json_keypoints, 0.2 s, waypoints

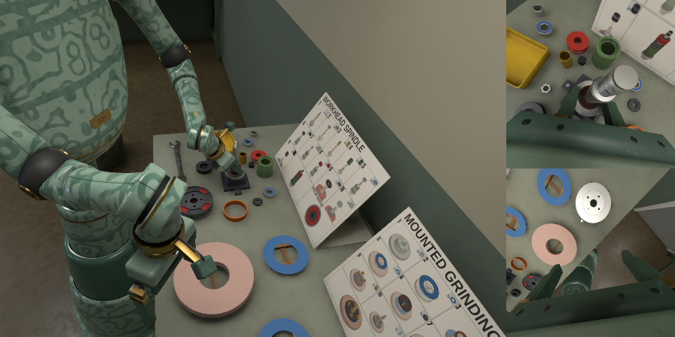R 468 -239 278, 0 0 -100, 0 -100 0, 110. L 343 296 68, 30 51 -81, 86 -51 -1, 41. Base. Camera 684 -469 811, -25 70 -67, 92 39 6
{"right": {"points": [468.4, -238.6, 398.5, 468.4, -173.6, 278.5, 468.4, -303.6, 278.5]}, "left": {"points": [307.8, 234.8, 165.3, 369.4, 280.2, 67.9, 317.3, 311.5, 68.5]}, "base": [0.0, 0.0, 0.000]}

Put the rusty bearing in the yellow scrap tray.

{"right": {"points": [468.7, -238.7, 398.5, 468.7, -173.7, 278.5, 468.7, -303.7, 278.5]}, "left": {"points": [307.0, 235.0, 205.1, 365.1, 282.7, 108.2, 321.6, 308.9, 108.3]}}
